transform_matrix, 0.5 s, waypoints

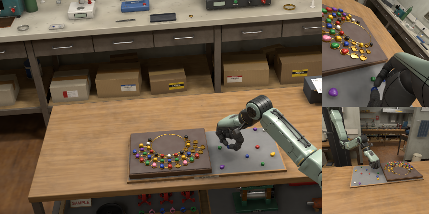R 640 180 47, 0 -1 -100, 96 27 0, 1, tips 22 41 129, 24 69 131, 8 54 76, -14 51 67. Camera -637 890 1216, 78 -28 -56, -38 -92 -7
matrix: -0.270 0.963 0.003 0.640 0.963 0.270 -0.009 0.180 -0.010 0.000 -1.000 0.047; gripper: 0.001; thumb: 0.022 0.041 0.129; index: 0.024 0.069 0.131; middle: 0.008 0.054 0.076; ring: -0.014 0.051 0.067

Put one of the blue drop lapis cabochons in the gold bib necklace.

matrix: -0.761 0.649 0.000 0.663 0.649 0.761 -0.001 0.221 -0.001 -0.001 -1.000 0.055; gripper: 0.000; thumb: 0.023 0.051 0.125; index: 0.026 0.060 0.126; middle: 0.008 0.053 0.077
